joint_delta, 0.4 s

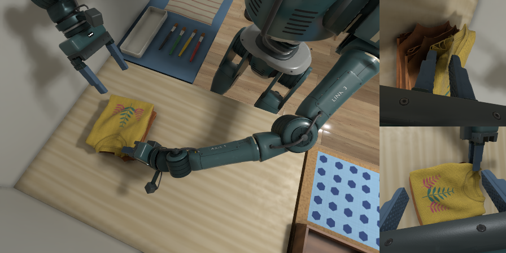R joints 82 49 -67 80 -69 87 -89, 533 -215 259, 2 56 -83, 85 42 31, 100. L joints 62 3 -71 43 -75 34 -147, 643 -103 72, 35 -79 -51, 20 -47 86, 19. Torso joints 399. Base. Camera 631 146 684, -29 -25 -93, -68 74 1

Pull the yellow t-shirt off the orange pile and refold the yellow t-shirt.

L501501499502499499502488 B500500500
